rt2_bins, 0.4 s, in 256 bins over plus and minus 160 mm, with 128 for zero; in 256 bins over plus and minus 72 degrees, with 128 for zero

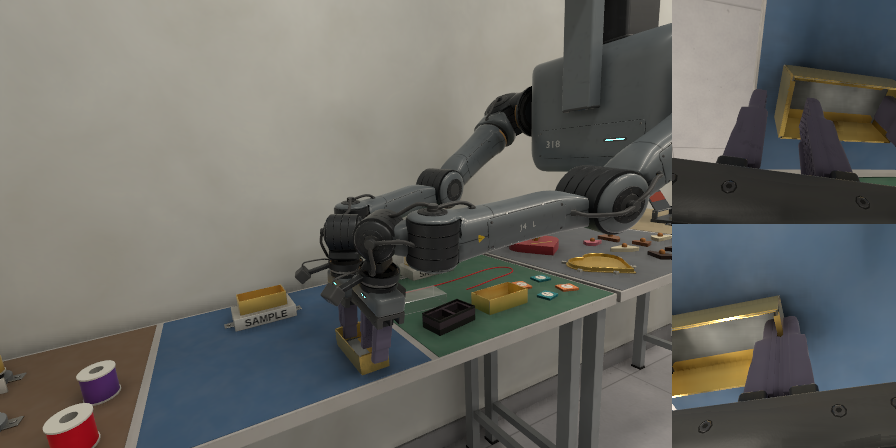R 663 -89 25, 4 -3 -100, -1 -100 3, 3. L 665 29 48, 5 -16 -99, -1 -99 16, 30. Base. Camera 901 519 377, -35 -92 -19, -92 38 -10

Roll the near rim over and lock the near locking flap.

0 128 128 128 128 128 128 254 128 125 112 146 128 128 175 128 128 128
